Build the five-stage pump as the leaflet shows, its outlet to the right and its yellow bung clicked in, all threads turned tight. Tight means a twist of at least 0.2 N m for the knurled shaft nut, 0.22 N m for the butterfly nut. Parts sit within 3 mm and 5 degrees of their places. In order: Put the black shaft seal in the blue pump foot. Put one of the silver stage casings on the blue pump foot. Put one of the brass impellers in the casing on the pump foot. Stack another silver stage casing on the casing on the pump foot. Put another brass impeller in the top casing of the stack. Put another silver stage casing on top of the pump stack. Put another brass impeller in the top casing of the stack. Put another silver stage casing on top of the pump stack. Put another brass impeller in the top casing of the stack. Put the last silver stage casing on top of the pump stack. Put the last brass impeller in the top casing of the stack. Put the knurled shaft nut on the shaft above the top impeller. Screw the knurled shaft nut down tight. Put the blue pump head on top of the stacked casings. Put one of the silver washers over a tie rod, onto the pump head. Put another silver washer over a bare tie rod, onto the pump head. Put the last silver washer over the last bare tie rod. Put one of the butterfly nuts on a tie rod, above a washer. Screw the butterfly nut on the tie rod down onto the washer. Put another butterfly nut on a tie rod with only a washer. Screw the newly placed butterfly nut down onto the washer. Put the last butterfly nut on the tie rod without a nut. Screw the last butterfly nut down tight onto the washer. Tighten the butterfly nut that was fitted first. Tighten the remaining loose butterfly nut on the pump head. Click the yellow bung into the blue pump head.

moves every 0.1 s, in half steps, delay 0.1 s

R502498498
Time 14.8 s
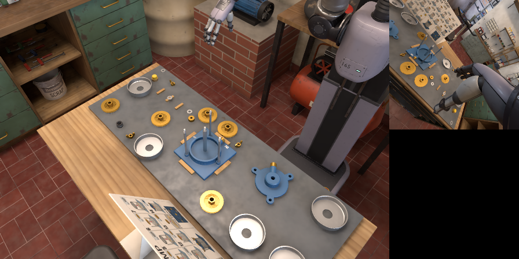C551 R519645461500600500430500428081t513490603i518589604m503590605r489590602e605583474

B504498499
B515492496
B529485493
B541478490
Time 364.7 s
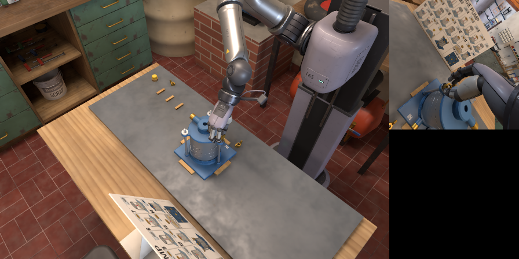C551 R515680384501600502432502427017t512525604i520554605m505555605r492533555e528608471

R502496500500648504500e562482382
R502496500500648504500m500497499
R504498500500648504500e544524388
R506498500500646504500m500497499
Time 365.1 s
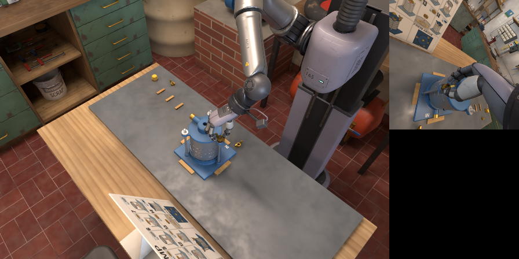C551 R514680384501600501400501508016t513525604i520554605m505554605r492533555e540605449

R508494500500632502500
R508478500500592502500
R506468500502536500500m500497499e510506482
R506470500500464500500e496478528
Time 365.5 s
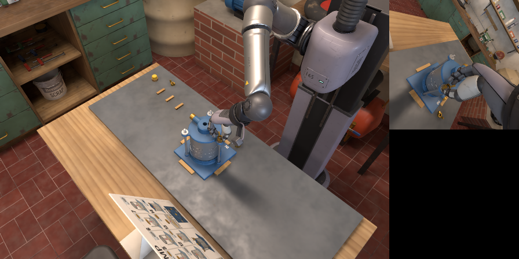C551 R514679384500600500424500565016t512525604i520554605m505554605r492533555e543609439

R504480502500406500500e482462566
R504490502500370500500m500499500e472458594
R502496502500354500500m500502501e460468610
R504498500500350500500
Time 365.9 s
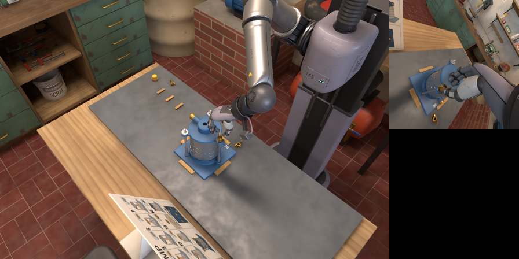C551 R514676384500600500407500537015t513525604i520554605m505551604r492533555e542605446

R504498500500348500500e440506624
R506498500500348500500m500501500
R506498500500350498500
R504498500498356500500e432566602
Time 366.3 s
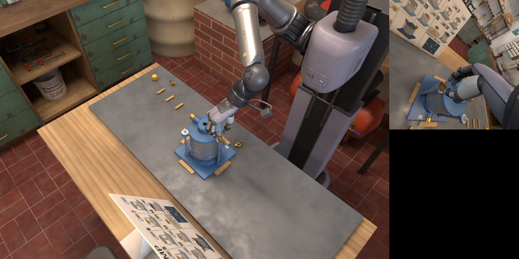C551 R515676384500600501410501457016t513525604i520554605m505553605r492533555e533604465

R502498500498364500500
R500498500498370500500
R498498498498374500500
R498498498498372498500e448604506
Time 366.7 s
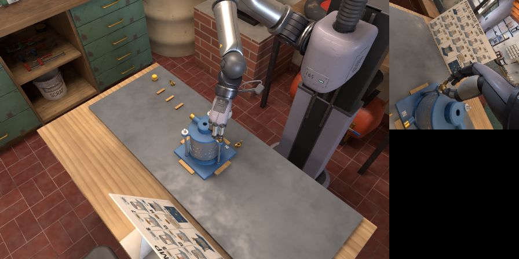C551 R515676384500600502464502407016t513525604i520554605m505554605r492533555e523614478

R498498498498366498500
R498498500498358498500
R500498500498352498500
R504498498496364498500
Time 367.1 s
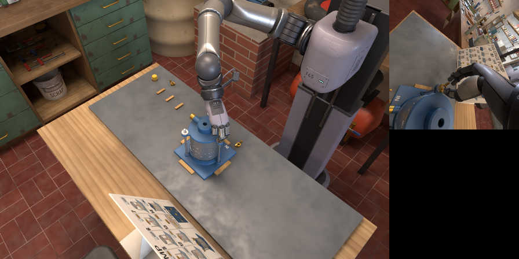C551 R514676384499600503533503406016t513525604i520554605m505554605r492533555e516629477

R506498498496406496500
R506498498496448498500
hold
hold
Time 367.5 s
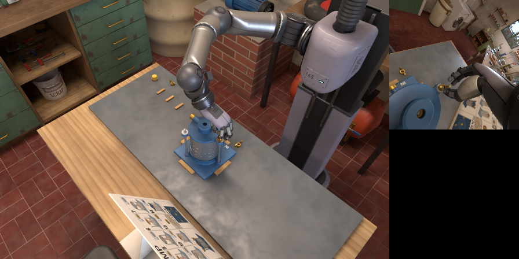C551 R515676384500600501580500440016t513525604i520554605m505554605r492533555e516635466

hold
hold
R504516500
R504530500502508500500
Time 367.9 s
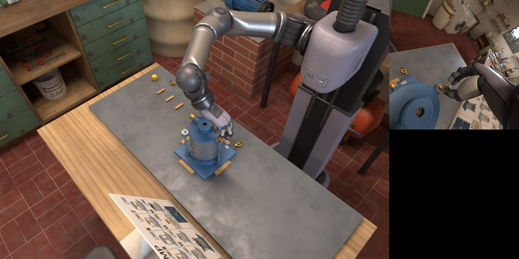C551 R515676384500600500582500443016t513525604i520554605m505554605r492533555e516635465

R502530500502546500500e492510542
R502520500500592502500
R502506500500626502500
R504500502498638502500
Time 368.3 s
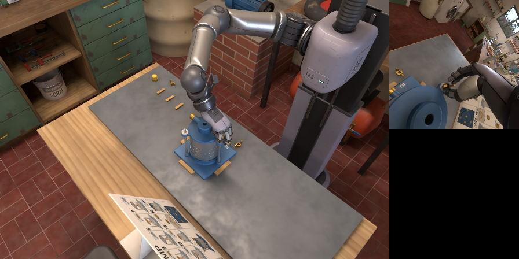C551 R515680384499600502563502422017t513525604i520554605m506555606r492533555e515636470

R504496500496636500500e538394548
R504496500496628500500m499497499
R504496500496624500500
R502498502496620500500m500496499
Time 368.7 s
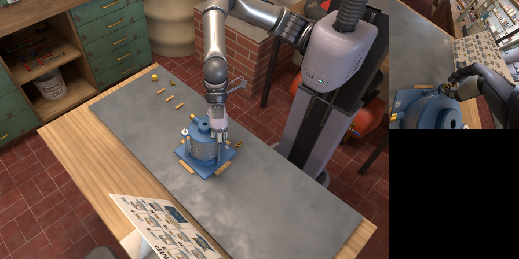C551 R515680384500600502495502400017t512525604i520554605m505555606r492533555e519622479

R500496502496622502500m500496499
R500496502498630502500e614396410
R498496502498640504500
R498496502498648504500
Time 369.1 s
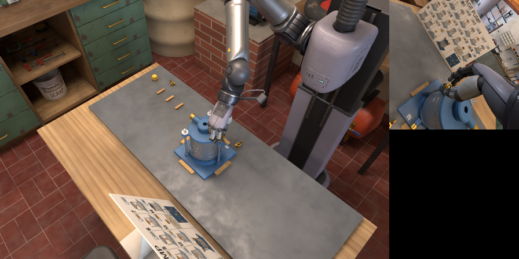C551 R515680384501600501434502424017t512525604i520554605m505555606r492533555e534602469

R498496502500652504500e586482382
R500496502500654504500m500496498
R504498500500654504500e550532386
R506498500500652504500
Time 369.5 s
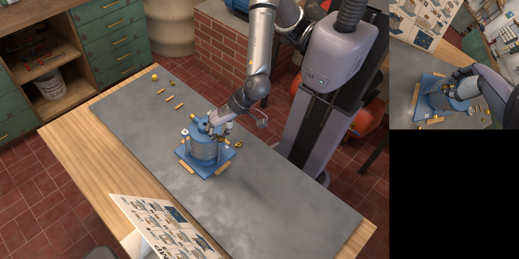C551 R514680384501600500400501508016t512525604i520554605m506553605r492533555e550598447

R508498500500648502500m499497499
R508486500500614502500e508550430
R508470498502566500500
R506468500502494500500
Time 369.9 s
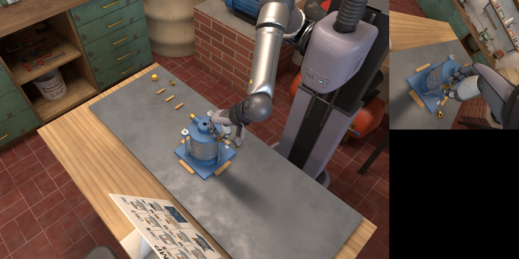C551 R514679384500600500424500565016t512525604i520554605m505553605r492533555e553604436

R506476502500428500500m500497499
R504486502500382500500m500499500e492444582
R504494502500358500500m500502501e476446602
R504498500500350498500
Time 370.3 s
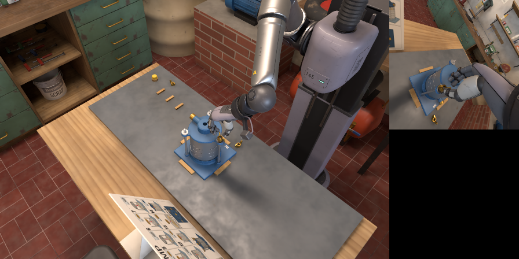C551 R514676384500600500407500536015t513525604i520554605m505551604r492533555e553600440

R504500500500348498500m500502500e442478620
R506498500500346498500
R506498500500348500500
R506498500498354500500
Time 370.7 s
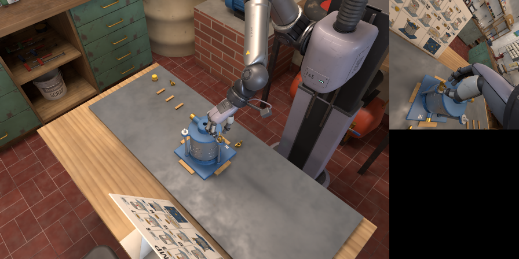C551 R515676384501600501410501456016t513525604i520554605m505553605r492533555e546596458

R504500500498362500500
R500498498498368500500
R498498500498372500500
R496498500498372500500
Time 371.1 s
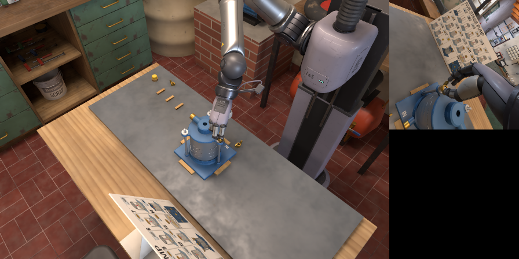C551 R516676384500600502466502406016t513525604i520554605m505553605r492533555e530605475

R496498502498368498500
R498498500498362498500
R500498500498354498500
R502498500498354498500e482572412
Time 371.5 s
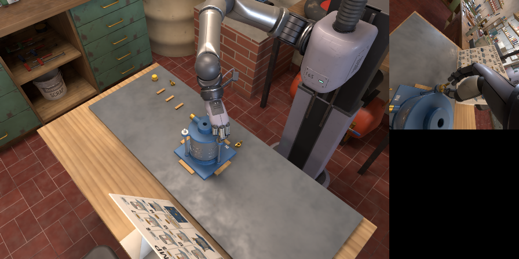C551 R515676384499600502535502406016t513525604i520554605m505553605r492533555e518624478

R504498498496388496500
hold
R504500500498470498500
hold
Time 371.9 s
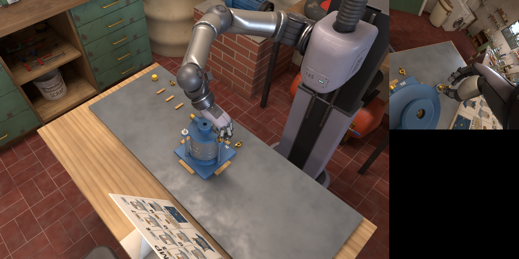C551 R515676384500600500581500441016t513525604i520554605m505553605r492533555e516633466

hold
hold
R502516500
R502530500500508502500
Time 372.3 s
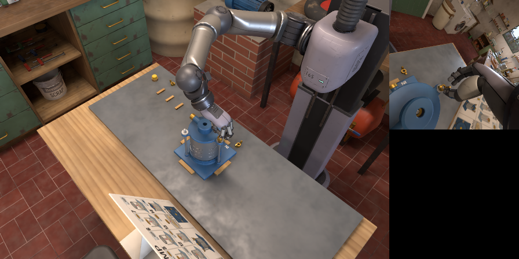C551 R515676384500600500582500443016t513525604i520554605m505553605r492533555e516634465

R502530500500548502500
R502518500500592502500
R502506502500626502500m500499500
R502500502498638500500e522428574
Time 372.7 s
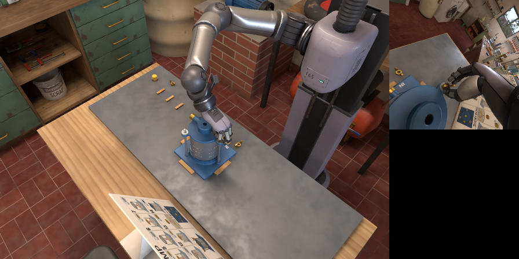C551 R515680384499600501563502422017t513525604i520554605m505555605r492533555e515633470

R504498500496638500500
R506498498496632500500m500497500
R506498500496626500500m500496500
R504498502496622500500
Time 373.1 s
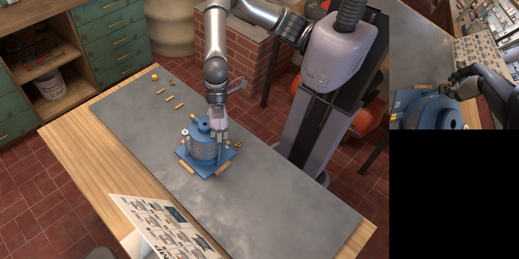C551 R515681384499600502494502400017t512525604i520554605m505555606r492533555e520620478

R500496502496624500500
R498496502498632502500m500497499
R498494502498642504500
R498494502500648504500m500497498e624462378
